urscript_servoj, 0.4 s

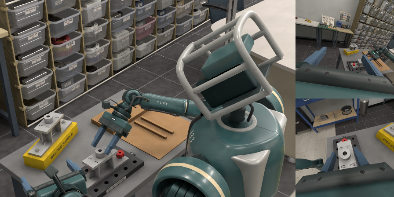R joints 45 32 -42 90 -93 68 -46, 525 -65 130, 13 77 -62, 99 -17 0, 55. L joints 7 34 43 139 -100 81 -5, 395 318 363, 87 -46 -18, -46 -89 3, 110. Torso joints 419. Base. Camera -261 916 1124, 44 -72 -54, -86 -52 0
servoj([0.7836, 0.5623, -0.7293, 1.5665, -1.6147, 1.1928, -0.8105]) # right
rq_move(127) # right
servoj([0.1291, 0.5896, 0.7584, 2.4341, -1.7423, 1.4098, -0.0923]) # left
rq_move(0) # left
set_torso([0.419])
set_base([0.000, 0.000, 0.0000])

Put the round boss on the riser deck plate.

servoj([0.8220, 0.6775, -0.6553, 1.6356, -1.5099, 1.2870, -0.7896]) # right
rq_move(71) # right
set_base([0.000, 0.000, 0.0001])
